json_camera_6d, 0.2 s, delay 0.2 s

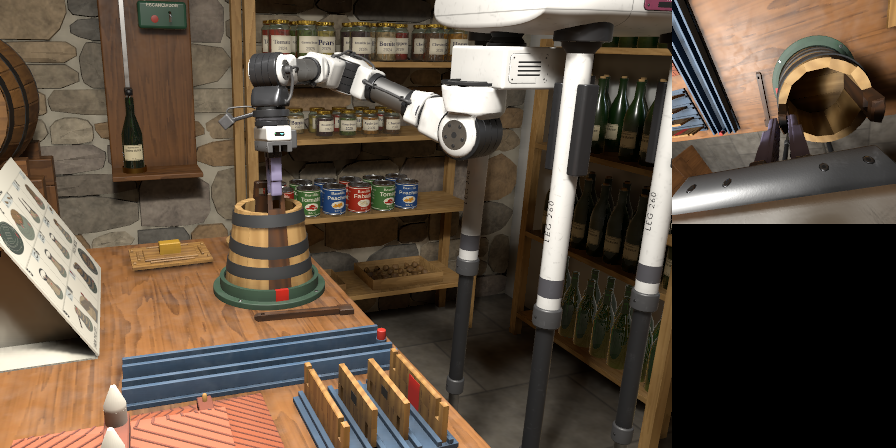R -119 -68 1181, 3 99 17, -34 -15 93, 13. Base. Camera 502, 2 -96 -29
{"arm": {"position": [-0.119, -0.068, 1.181], "rotation": [-0.939, 0.085, -0.333, -0.343, -0.147, 0.928], "gripper": 0.013}, "base": [0.000, 0.000, 0.000]}

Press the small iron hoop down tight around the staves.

{"arm": {"position": [-0.119, -0.058, 1.183], "rotation": [-0.939, 0.085, -0.333, -0.342, -0.147, 0.928], "gripper": 0.013}, "base": [0.000, 0.000, 0.000]}
